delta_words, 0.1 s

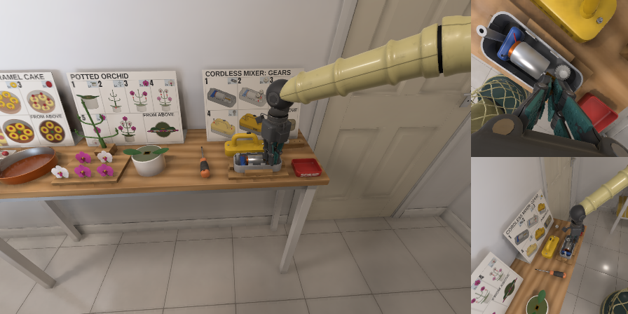R 129 447 576, -1 100 1, 91 0 41, 7. Camera 515, 0 61 79, 100 0 0

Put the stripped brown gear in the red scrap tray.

R up 1 away 1 tipaway 0
